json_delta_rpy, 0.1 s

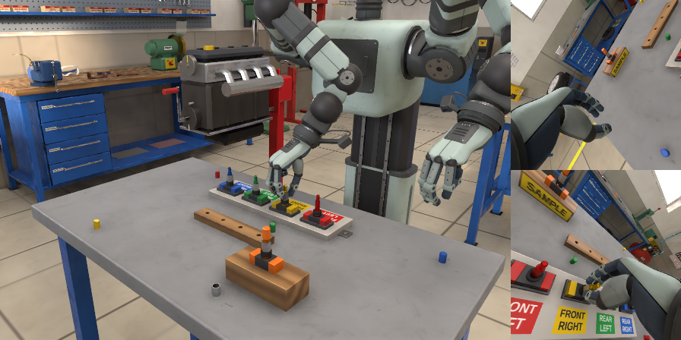R 409 28 59, 1 0 -100, 90 -44 1, 9, tips 12 29 104, 21 50 105, 5 51 105, -9 35 47. L 433 349 152, -1 0 -100, -97 26 1, 22, tips 12 -22 105, 20 -56 105, 5 -56 105, -9 -34 55. Base. Camera 1074 538 411, -70 -63 -34, -67 74 0

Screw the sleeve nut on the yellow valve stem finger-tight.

{"right": {"grip": 0.18, "thumb": {"thumb_x": 0.0, "thumb_y": -1.2, "thumb_z": 0.0}, "index": {"index_x": 0.0, "index_y": 1.8, "index_z": 0.0}, "middle": {"middle_x": 0.0, "middle_y": 1.9, "middle_z": 0.0}}}
